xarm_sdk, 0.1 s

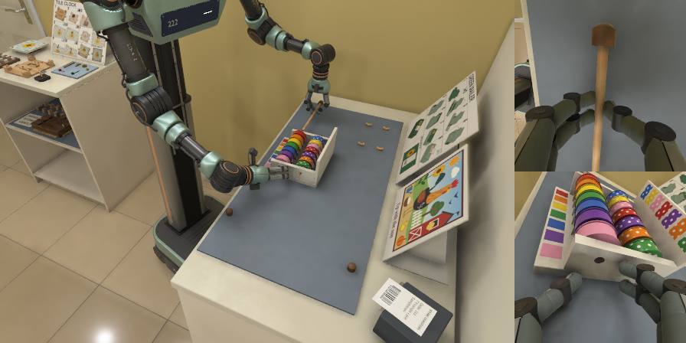R 484 -5 40, 13 88 -45, 86 13 49, 41, tips 0 -29 145, 12 28 147, -12 29 147. L 370 397 56, 0 1 -100, 96 27 0, 3, tips 0 9 145, 12 -11 146, -12 -11 146. Base. Camera 985 -690 782, -49 57 -66, 76 65 0
right.set_servo_cartesian([483.8, -4.8, 39.9, 132.7, -48.0, 137.2])
right.set_gripper_position(277)
right.move_thumb(0.0, -29.5, 145.2)
right.move_index(11.5, 28.5, 146.7)
right.move_middle(-11.5, 29.0, 146.9)
left.set_servo_cartesian([370.0, 397.1, 56.3, 179.9, -0.8, 105.6])
left.set_gripper_position(23)
left.move_thumb(0.0, 9.5, 144.6)
left.move_index(11.5, -10.9, 146.0)
left.move_middle(-11.5, -11.1, 145.8)
base.move(0.0, 0.0, 0.0)

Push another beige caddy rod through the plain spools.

right.set_servo_cartesian([482.6, -1.2, 39.9, 132.7, -48.0, 137.2])
right.set_gripper_position(278)
right.move_index(11.5, 28.7, 146.7)
right.move_middle(-11.5, 28.9, 146.9)
left.set_servo_cartesian([373.0, 387.8, 55.2, 179.9, -0.7, 105.6])
left.set_gripper_position(0)
left.move_thumb(0.0, -13.6, 131.5)
left.move_index(11.5, 10.4, 135.6)
left.move_middle(-11.5, 9.5, 136.0)
base.move(0.0, 0.2, 0.0)
